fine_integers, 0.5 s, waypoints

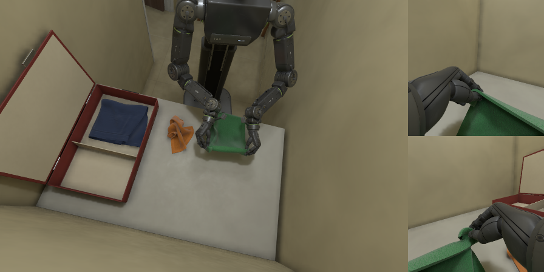R 594 -102 143, 78 24 -59, 47 -84 28, 1, tips 12 32 105, 19 44 106, 4 46 107, -10 38 102, -23 40 92. L 624 98 143, 60 -47 -64, -75 -60 -27, 0, tips 10 -36 105, 19 -44 106, 2 -44 106, -10 -38 102, -23 -40 92. Base. Camera 899 -213 1097, -35 10 -93, 1 99 10
59385,-10184,14276,26284,8869,14169,57,1242,3196,10453,1869,4429,10618,384,4595,10671,-1026,3788,10205,-2340,3952,9192,62433,9806,14279,23864,-13343,12632,0,1030,-3586,10504,1877,-4420,10616,232,-4386,10581,-1009,-3824,10236,-2315,-4031,9203,0,0,0

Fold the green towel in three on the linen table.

59726,-10239,14063,26311,8870,14141,0,1769,6791,8345,1450,1984,9368,418,3297,9966,-1023,3771,10196,-2332,3949,9192,62773,9772,14071,23873,-13338,12586,0,1807,-7399,8209,1528,-2221,9534,432,-3192,9918,-1009,-3817,10235,-2306,-4079,9199,8431,-1671,0
